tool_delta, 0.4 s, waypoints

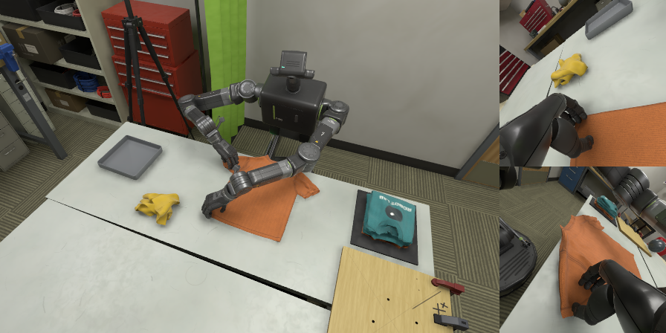R -76 1010 971, 0 100 0, 88 0 -48, 34, tips 15 23 124, 21 71 125, 4 71 125, -13 72 122, -28 74 109. L -117 1011 690, 0 100 0, 100 0 1, 32, tips 15 -23 124, 21 -70 125, 4 -70 125, -13 -71 122, -27 -73 110. Base. Camera 1026, 2 73 68, 100 -2 0

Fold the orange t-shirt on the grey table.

R500502502500500500491t500504500i500495500m500495500r500495500l500495500 L500502502500500500491t500495500i500505500m500504500r500506500l500504500
